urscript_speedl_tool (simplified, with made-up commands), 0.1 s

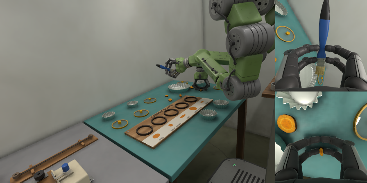R 416 413 1111, 3 100 5, 87 0 -49, 0, tips 18 -8 130, 18 5 130, -18 12 130, -18 -12 130. L 167 208 1042, -67 28 69, 15 -86 49, 10, tips 18 15 130, 18 -11 130, -18 -18 130, -18 19 130. Base. Camera 413, -5 30 95, 99 15 0

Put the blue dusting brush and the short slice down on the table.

right: speedl(in_tool([0.003, 0.003, 0.002, 0.00, 0.00, -0.05]), a=5)
right: rq_move(244)
right: set_thumb([0.000, -0.050, 0.010])
right: set_index([0.000, 0.065, 0.005])
right: set_middle([0.000, 0.042, 0.003])
right: set_ring([0.000, -0.036, 0.006])
left: speedl(in_tool([0.000, 0.000, 0.000, 0.00, 0.00, 0.00]), a=5)
left: rq_move(255)
left: set_thumb([0.000, 0.000, 0.000])
left: set_index([0.000, 0.000, 0.000])
left: set_middle([0.000, 0.000, 0.000])
left: set_ring([0.000, 0.000, 0.000])
set_base([0.000, 0.000, 0.00])
